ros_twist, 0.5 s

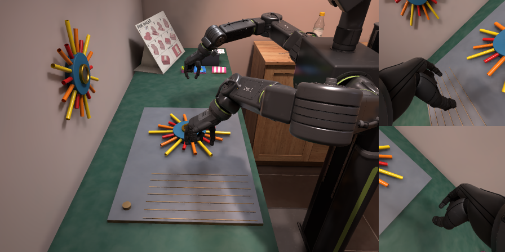R 494 -355 139, 0 0 -100, 100 1 0, 12, tips 12 22 104, 13 57 105, 6 37 62, -8 34 56, -18 33 50. L 465 143 145, 0 0 -100, -100 0 0, 41, tips 13 -3 105, 13 -76 105, 5 -37 62, -8 -34 56, -18 -33 50. Base. Camera 480 808 635, 2 -84 -55, -100 -2 0

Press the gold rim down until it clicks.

right_twist: {linear: {x: 0.000, y: 0.001, z: 0.001}, angular: {x: 0.00, y: 0.00, z: 0.00}}
right_gripper: {position: 0.012}
right_thumb: {thumb_x: 0.000, thumb_y: 0.000, thumb_z: 0.000}
right_index: {index_x: 0.000, index_y: 0.000, index_z: 0.000}
right_middle: {middle_x: 0.000, middle_y: 0.000, middle_z: 0.000}
right_ring: {ring_x: 0.000, ring_y: 0.000, ring_z: 0.000}
right_little: {little_x: 0.000, little_y: 0.000, little_z: 0.000}
left_twist: {linear: {x: -0.036, y: 0.216, z: 0.030}, angular: {x: 0.00, y: 0.00, z: 0.00}}
left_gripper: {position: 0.040}
left_thumb: {thumb_x: 0.000, thumb_y: 0.000, thumb_z: 0.000}
left_index: {index_x: 0.000, index_y: 0.000, index_z: 0.000}
left_middle: {middle_x: 0.000, middle_y: 0.000, middle_z: 0.000}
left_ring: {ring_x: 0.000, ring_y: 0.000, ring_z: 0.000}
left_little: {little_x: 0.000, little_y: 0.000, little_z: 0.000}
cmd_vel: {linear: {x: 0.000, y: 0.000}, angular: {z: 0.000}}
